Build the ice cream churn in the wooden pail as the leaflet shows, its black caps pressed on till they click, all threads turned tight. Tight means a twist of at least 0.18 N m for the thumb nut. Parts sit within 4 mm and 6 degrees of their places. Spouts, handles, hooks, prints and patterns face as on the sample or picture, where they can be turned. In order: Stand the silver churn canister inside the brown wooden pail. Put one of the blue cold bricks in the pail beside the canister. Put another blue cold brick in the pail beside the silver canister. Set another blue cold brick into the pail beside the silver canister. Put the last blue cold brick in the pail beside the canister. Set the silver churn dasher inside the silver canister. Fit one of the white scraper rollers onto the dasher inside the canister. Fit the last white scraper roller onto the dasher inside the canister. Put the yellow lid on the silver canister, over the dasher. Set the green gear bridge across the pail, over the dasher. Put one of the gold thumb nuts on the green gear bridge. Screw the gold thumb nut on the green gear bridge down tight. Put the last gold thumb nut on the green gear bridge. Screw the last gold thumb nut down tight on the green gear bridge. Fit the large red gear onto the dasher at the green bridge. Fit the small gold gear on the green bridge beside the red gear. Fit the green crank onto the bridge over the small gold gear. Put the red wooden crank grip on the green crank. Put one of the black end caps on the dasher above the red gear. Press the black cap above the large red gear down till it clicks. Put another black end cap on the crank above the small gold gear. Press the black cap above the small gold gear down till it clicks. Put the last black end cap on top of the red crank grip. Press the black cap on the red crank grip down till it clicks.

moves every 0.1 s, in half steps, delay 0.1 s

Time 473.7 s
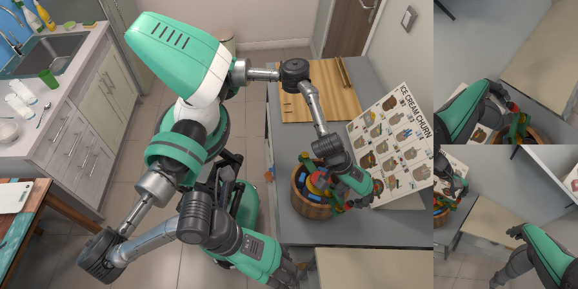C553 R505642277500600500595500468096t515488623i521606624m504606625r487607622l472604602e417646281 L578686326501600497413502549027t514473624i524431625m507432625r490460561l478460555e550647424

Lr500500502l501501503
Li500501500r500500502
L500498500r500500502l500500502
L500492500r500500502
L499484499
L500472497
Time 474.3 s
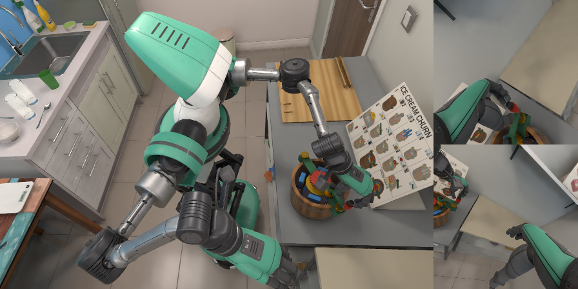C553 R505642277500600500595500468096t515488623i521606624m504606625r487607622l472604602e417646281 L578686326501600497413502549026t514474624i524432625m507432625r490460565l479461560e550647424

L500462497
L500460497
L500466497
L501478499
L501486499
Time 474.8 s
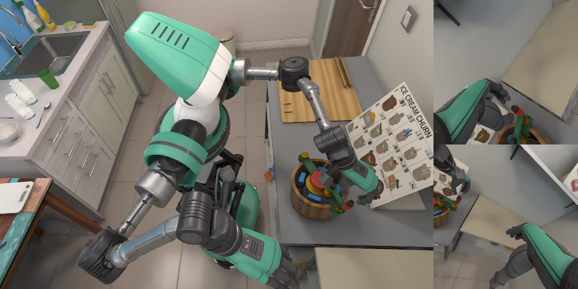C553 R505642277500600500595500468096t515488623i521606624m504606625r487607622l472604602e417646281 L578678325501600497413502549026t514474624i524433625m507432625r490460566l479461560e549644422

hold
hold
hold
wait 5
L501504501503500503500
L503510500506500503500
